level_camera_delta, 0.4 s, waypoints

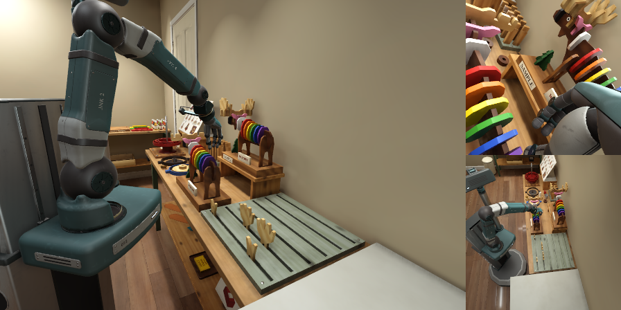R -80 212 932, 0 100 0, 53 0 85, 24, tips 15 27 125, 24 66 126, 6 67 125. Base. Camera 1254, 1 26 97, 100 -3 0

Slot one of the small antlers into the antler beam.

R500500499500499500500t500500500i500500500m500500500 B437506393
